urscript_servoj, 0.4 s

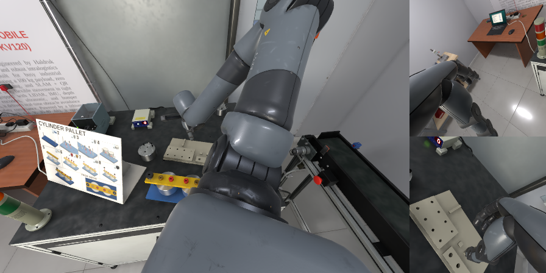R joints 19 132 -67 135 55 -43 107, 325 -536 176, -20 10 -98, 47 -87 -18, 44, tips 16 16 124, 26 77 125, 6 77 124, -13 40 67. L joints 0 92 48 120 97 -98 32, 429 392 552, 0 0 -100, -100 0 0, 96, tips 17 13 122, 29 -106 123, 6 -107 125, -18 -107 121. Torso joints 806. Base. Head -69 45. Camera 79 -76 683, 25 -66 -71, -93 -36 0
servoj([0.3276, 2.2978, -1.1633, 2.3590, 0.9677, -0.7437, 1.8754]) # right
rq_move(137) # right
set_thumb([0.016, 0.016, 0.124]) # right
set_index([0.026, 0.077, 0.125]) # right
set_middle([0.006, 0.077, 0.124]) # right
set_ring([-0.013, 0.040, 0.067]) # right
servoj([0.0028, 1.6107, 0.8317, 2.0970, 1.6939, -1.7172, 0.5628]) # left
rq_move(0) # left
set_thumb([0.017, 0.013, 0.122]) # left
set_index([0.029, -0.106, 0.123]) # left
set_middle([0.006, -0.107, 0.125]) # left
set_ring([-0.018, -0.107, 0.121]) # left
set_torso([0.806])
set_base([0.000, 0.000, 0.0000])
set_head([-1.2036, 0.7926])

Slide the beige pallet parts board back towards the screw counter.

servoj([0.3425, 2.3070, -1.2663, 2.3430, 0.7611, -0.7940, 2.2445]) # right
set_middle([0.006, 0.078, 0.124]) # right
servoj([0.0009, 1.6072, 0.8314, 2.1003, 1.6910, -1.7163, 0.5631]) # left
set_torso([0.808])
set_base([0.000, 0.000, -0.0002])
set_head([-1.2019, 0.7936])
